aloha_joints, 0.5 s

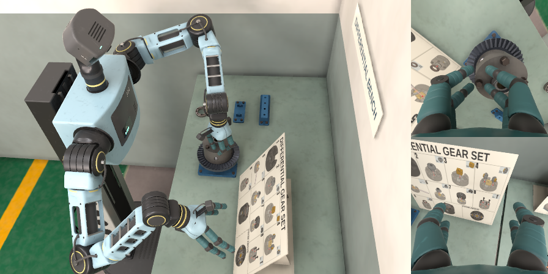R joints 1 44 25 133 -121 90 -86, 469 -340 260, 69 19 -70, 27 -96 0, 112, tips 18 -66 131, 19 65 131, -19 65 132, -19 -66 131. L joints 103 26 -109 107 -82 74 -148, 413 48 144, 0 0 -100, -69 72 0, 18, tips 19 17 131, 19 -17 131, -19 -18 131, -19 17 131. Torso joints 726. Base. Camera 576 -836 1223, -16 64 -75, 99 14 -8
[1.805, 0.449, -1.905, 1.873, -1.436, 1.289, -2.577, 0.16, 0.019, 0.017, 0.131, 0.019, -0.017, 0.131, -0.019, -0.018, 0.131, -0.019, 0.017, 0.131, 0.018, 0.770, 0.441, 2.317, -2.108, 1.578, -1.506, 1.00, 0.018, -0.066, 0.131, 0.019, 0.065, 0.131, -0.019, 0.065, 0.132, -0.019, -0.066, 0.131, 0.726, 0.000, 0.000, 0.000]

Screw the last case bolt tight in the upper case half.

[1.850, 0.398, -1.961, 1.774, -1.367, 1.250, -1.344, 0.17, 0.019, 0.017, 0.131, 0.019, -0.017, 0.131, -0.019, -0.017, 0.131, -0.019, 0.018, 0.132, 0.021, 0.772, 0.441, 2.317, -2.106, 1.580, -1.505, 1.00, 0.018, -0.066, 0.131, 0.019, 0.065, 0.131, -0.019, 0.065, 0.132, -0.019, -0.066, 0.131, 0.725, 0.000, 0.000, 0.000]
